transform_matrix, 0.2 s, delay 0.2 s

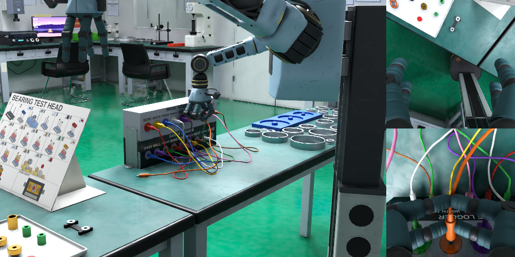R 398 -479 129, -1 1 -100, 49 87 0, 0, tips 19 -5 108, 19 6 108, -19 11 107, -19 -11 107. L 522 226 442, 0 0 -100, 0 -100 0, 112, tips 19 66 131, 19 -66 131, -19 -66 131, -19 66 131. Base. Camera 69 1251 538, 19 -95 -24, -98 -20 0
right matrix: -0.873 0.487 -0.009 0.398 0.487 0.873 0.009 -0.479 0.012 0.003 -1.000 0.129; gripper: 0.000; thumb: 0.019 -0.005 0.108; index: 0.019 0.006 0.108; middle: -0.019 0.011 0.107; ring: -0.019 -0.011 0.107
left matrix: 1.000 0.001 -0.003 0.522 0.001 -1.000 0.001 0.226 -0.003 -0.001 -1.000 0.442; gripper: 0.112; thumb: 0.019 0.066 0.131; index: 0.019 -0.066 0.131; middle: -0.019 -0.066 0.131; ring: -0.019 0.066 0.131
base: 0.000 0.000 0.000

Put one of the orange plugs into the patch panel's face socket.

right matrix: -0.873 0.487 -0.008 0.408 0.487 0.873 0.007 -0.485 0.010 0.002 -1.000 0.130; thumb: 0.019 0.005 0.099; index: 0.019 -0.010 0.093; middle: -0.019 -0.004 0.094; ring: -0.019 0.004 0.094
left matrix: 1.000 0.001 -0.002 0.522 0.001 -1.000 0.000 0.226 -0.002 0.000 -1.000 0.443
